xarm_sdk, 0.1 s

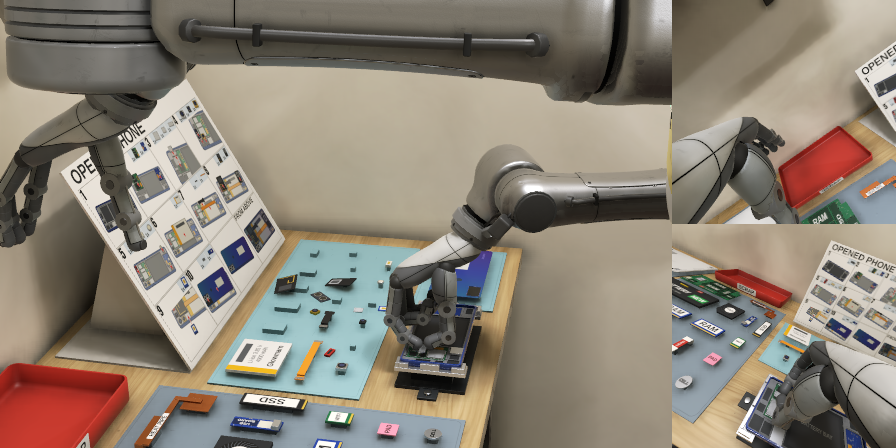R 382 -333 44, -8 25 -97, 100 2 -7, 0, tips 18 43 123, 19 61 125, 7 47 77, -11 43 69. L 673 -26 310, 0 0 -100, -100 0 0, 104, tips 9 10 133, 25 -112 135, 6 -113 135, -11 -113 131. Base. Camera 195 876 736, 22 -89 -39, -97 -23 -2
right.set_servo_cartesian([382.5, -332.9, 44.0, -175.7, -14.4, 90.0])
right.set_gripper_position(0)
right.move_thumb(18.4, 43.4, 123.1)
right.move_index(18.8, 60.8, 124.7)
right.move_middle(7.2, 46.9, 77.2)
right.move_ring(-10.8, 43.3, 68.7)
left.set_servo_cartesian([673.0, -26.3, 309.9, 179.9, 0.1, -89.9])
left.set_gripper_position(850)
left.move_thumb(8.8, 9.9, 133.1)
left.move_index(24.9, -112.5, 134.8)
left.move_middle(6.5, -112.6, 135.3)
left.move_ring(-11.4, -113.2, 131.3)
base.move(0.0, 0.0, 0.0)

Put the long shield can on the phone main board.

right.set_servo_cartesian([383.2, -333.4, 41.9, -176.1, -14.2, 90.9])
right.move_thumb(18.4, 45.1, 122.0)
right.move_index(18.9, 58.6, 123.6)
right.move_middle(7.1, 47.2, 77.1)
right.move_ring(-10.8, 43.8, 68.3)
left.set_servo_cartesian([672.8, -26.0, 309.9, 179.8, 0.1, -89.9])
base.move(0.1, 0.1, 0.0)
